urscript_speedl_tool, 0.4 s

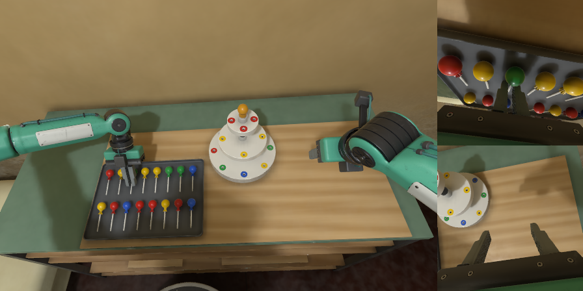R 231 521 309, -1 90 44, 100 0 2, 70. L -341 735 353, 1 83 -56, 100 0 2, 9. Base. Camera 763, -6 83 55, 100 7 0

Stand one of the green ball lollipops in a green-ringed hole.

speedl(in_tool([0.000, 0.000, 0.000, 0.00, 0.00, 0.00]), a=5) # right
rq_move(92) # right
speedl(in_tool([-0.005, 0.001, -0.009, 0.00, 0.00, 0.00]), a=5) # left
rq_move(255) # left
set_base([0.000, 0.000, 0.000])
